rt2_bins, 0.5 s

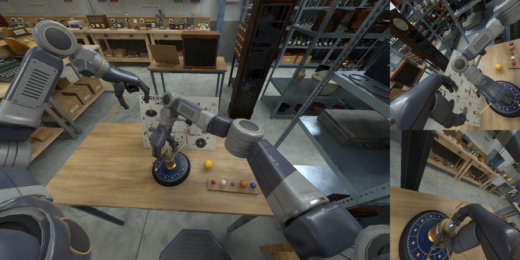R 445 154 980, 0 -2 -100, -85 53 -1, 40, tips 42 18 122, 23 75 126, 7 72 126, -10 40 66, -21 39 59. L 513 242 1203, 0 1 -100, -64 77 0, 58, tips 15 -10 125, 24 -83 125, 6 -84 126, -10 -40 66, -21 -39 60. Base. Camera 111 3 1484, 69 3 -72, 4 -100 0

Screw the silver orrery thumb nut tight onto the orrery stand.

0 120 136 135 127 130 126 255 133 156 120 127 114 124 127 113 123 128 128 126 128 128 126 129 128 128 128 128 128 99 128 128 128 128 128 128 128 128 128 128 128 128 128 128 128 128 128 128
